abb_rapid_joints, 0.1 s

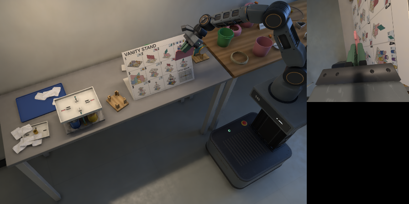R joints 60 34 90 -126 -45 -95, 438 -441 261, 68 -2 -74, -3 -100 0, 4. Torso joints 535. Base. Camera 1095 412 1219, -28 -51 -81, -89 46 1
MoveAbsJ [59.9,34.1,90.1,-125.5,-44.7,-94.7], vmax, fine, tool0;
g_MoveTo 4.2;
Set_torso [535.3];
Set_base [0.0,0.0,0.0];

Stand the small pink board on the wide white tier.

MoveAbsJ [59.9,34.1,90.0,-125.6,-44.7,-94.6], vmax, fine, tool0;
g_MoveTo 0.0;
Set_base [22.5,0.0,0.0];
